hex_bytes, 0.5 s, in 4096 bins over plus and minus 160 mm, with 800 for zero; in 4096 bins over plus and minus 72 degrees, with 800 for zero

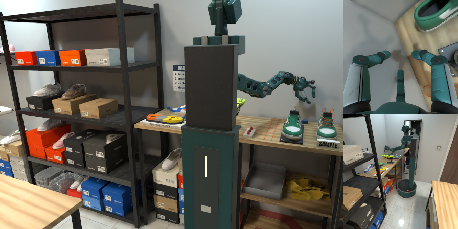R 872 394 1659, 57 82 2, -82 57 -3, 56, tips 0 -36 152, 32 18 152, -31 18 152. Base. Camera 559, -1 27 96, 100 3 0

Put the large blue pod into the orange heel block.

8009499DD8008008009E0800800800800800800800800800800800800
